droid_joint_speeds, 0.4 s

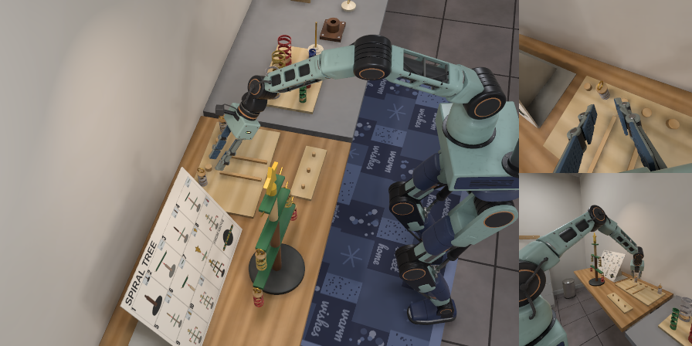R joints -11 55 -26 79 -106 -36 -82, 765 21 899, 52 26 -81, 43 -90 -1, 38. Torso joints 362. Base. Camera 540 1231 2435, 5 -60 -80, -100 -2 -5

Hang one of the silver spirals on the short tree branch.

[-0.01, 0.06, -0.01, -0.10, -0.04, -0.02, 0.06, 0.72, 0.000, 0.000, 0.000, 0.000]
